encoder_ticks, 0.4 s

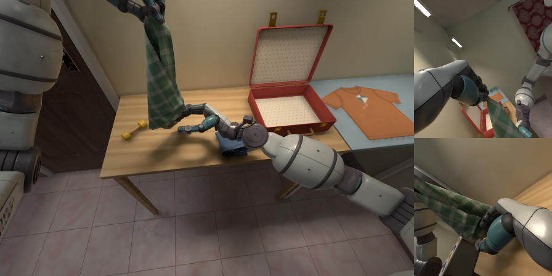R joints 52 46 -51 116 110 -10 27, 606 39 158, -15 99 -3, 99 15 -1, 40, tips 22 28 153, 30 88 155, 6 88 155. L joints 81 30 -21 100 119 -81 -34, 651 59 456, -15 -65 -74, 4 75 -66, 0, tips 21 -53 153, 32 -64 155, 5 -59 153. Torso joints 435. Base. Head -6 54. Camera 210 -8 600, 59 -6 -81, -10 -99 0
2641,2572,1466,3366,3295,1937,2357,40,22,28,153,30,88,155,6,88,155,2974,2395,1810,3183,3398,1124,1661,0,21,-53,153,32,-64,155,5,-59,153,435,0,0,2048,1980,2662

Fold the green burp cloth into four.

2641,2572,1467,3366,3295,1937,2357,40,22,27,153,30,88,155,6,88,155,2974,2395,1810,3183,3399,1124,1661,0,26,-88,136,28,-37,142,7,-52,149,435,0,0,2048,1980,2662
